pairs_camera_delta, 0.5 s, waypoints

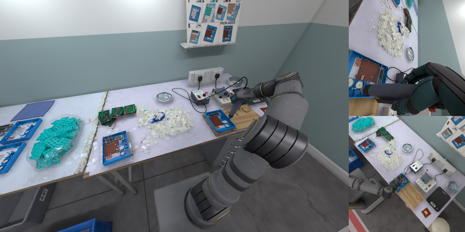R 334 -73 614, 16 33 93, -92 -29 26, 33, tips 13 14 105, 20 59 105, 6 59 105. Base. Head -17 45. Camera 573, 0 -71 -71

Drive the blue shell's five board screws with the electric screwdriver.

position x=-3 y=-1 z=+2 grip=-15 thumb thumb_x=+0 thumb_y=+12 thumb_z=-2 index index_x=-1 index_y=-6 index_z=-2 middle middle_x=-1 middle_y=-5 middle_z=-2
